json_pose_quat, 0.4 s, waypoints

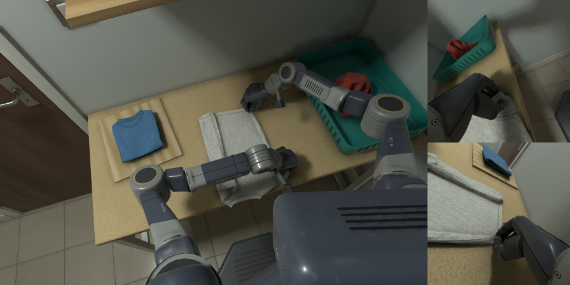R 639 -119 815, 1 2 -100, 42 91 2, 0, tips 17 47 119, 21 60 124, 4 61 123, -13 60 122, -28 61 109. L 357 -132 815, -1 3 -100, -25 97 3, 4, tips 17 -43 120, 21 -60 124, 4 -63 123, -12 -62 122, -27 -64 109. Base. Camera 86 115 1687, 46 -5 -88, -26 -96 -9
{"right": {"position": [0.639, -0.119, 0.815], "rotation": [0.001, 0.214, 0.977, 0.009], "gripper": 0.000, "thumb": [0.017, 0.047, 0.119], "index": [0.021, 0.060, 0.124], "middle": [0.004, 0.061, 0.123], "ring": [-0.013, 0.060, 0.122], "little": [-0.028, 0.061, 0.109]}, "left": {"position": [0.357, -0.132, 0.815], "rotation": [0.003, 0.126, -0.992, -0.016], "gripper": 0.004, "thumb": [0.017, -0.043, 0.120], "index": [0.021, -0.060, 0.124], "middle": [0.004, -0.063, 0.123], "ring": [-0.012, -0.062, 0.122], "little": [-0.027, -0.064, 0.109]}, "base": [0.000, 0.000, 0.000]}

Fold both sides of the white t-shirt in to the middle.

{"right": {"position": [0.639, -0.119, 0.814], "rotation": [0.003, 0.214, 0.977, 0.008], "thumb": [0.019, 0.063, 0.112], "index": [0.020, 0.046, 0.119], "middle": [0.004, 0.053, 0.122], "ring": [-0.013, 0.057, 0.122], "little": [-0.028, 0.058, 0.109]}, "left": {"position": [0.357, -0.129, 0.815], "gripper": 0.000, "thumb": [0.017, -0.050, 0.118], "index": [0.020, -0.054, 0.123], "middle": [0.004, -0.059, 0.123], "ring": [-0.012, -0.058, 0.122], "little": [-0.027, -0.061, 0.109]}}
